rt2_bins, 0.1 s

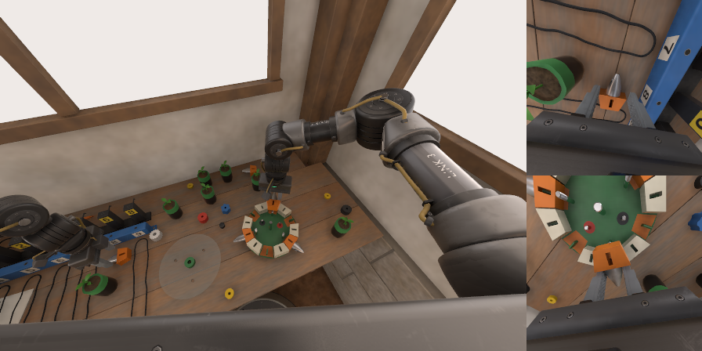R 501 -63 932, -1 0 -100, 20 98 0, 29. L 328 519 880, 0 1 -100, 94 35 0, 50. Base. Head -3 50. Camera 127 -4 1520, 64 -3 -77, -5 -100 0

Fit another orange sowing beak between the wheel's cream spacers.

0 133 127 123 128 128 128 192 128 128 128 128 128 128 139 128 128 128 128 128
